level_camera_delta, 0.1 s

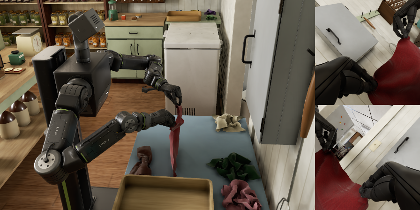R 31 643 1036, 56 78 29, 69 -63 35, 0, tips 11 36 105, 19 38 104, 3 44 106, -9 36 47, -18 35 43. L 71 660 1235, 43 78 -46, -53 63 57, 0, tips 12 -39 105, 21 -39 105, 2 -40 105, -8 -36 46, -18 -35 42. Base. Camera 1675, -1 47 88, 100 3 0

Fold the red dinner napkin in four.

R530521494497500505500t503517493i499496498m501490495l500500500 L529521498504500504500t501486494i497507497m502507496r500500500l500500500
